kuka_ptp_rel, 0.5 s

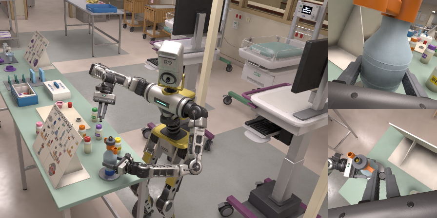R joints 115 45 -88 110 -88 72 36, 482 -102 317, 51 32 -80, 53 -85 1, 13. L joints 30 24 -37 86 -68 46 -74, 504 -6 94, 24 -97 -9, -97 -24 0, 70. Torso joints 416. Base. Camera 1434 1037 1159, -70 -54 -46, -65 76 10

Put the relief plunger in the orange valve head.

R: PTP_REL {A1 -3.36, A2 -15.80, A3 -1.20, A4 -7.49, A5 -1.70, A6 -6.28, A7 -1.55}
R: GRIP(0.4)
L: PTP_REL {A1 -0.09, A2 -0.08, A3 0.03, A4 -0.16, A5 0.05, A6 0.05, A7 -0.23}
L: GRIP(60.4)
SET_torso({t1 1.2})
